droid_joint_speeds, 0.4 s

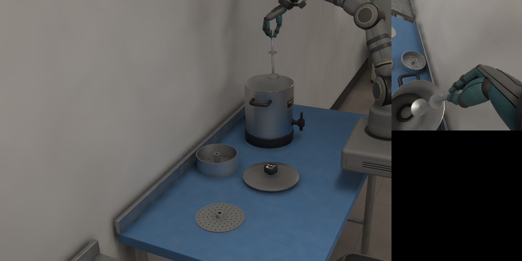R joints 56 32 48 55 4 77 -50, 536 -152 450, 0 0 -100, 85 53 0, 2, tips 13 32 105, 17 46 105, 3 48 105. Torso joints 578. Base. Camera -127 1711 1005, 44 -79 -44, -89 -46 -6

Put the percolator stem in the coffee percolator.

[-0.01, 0.00, 0.00, -0.01, -0.01, 0.00, 0.00, 1.00, -0.003, 0.000, 0.000, 0.000, 0.000, 0.000, 0.002, -0.001, -0.002, 0.000, 0.057, 0.038, -0.051]
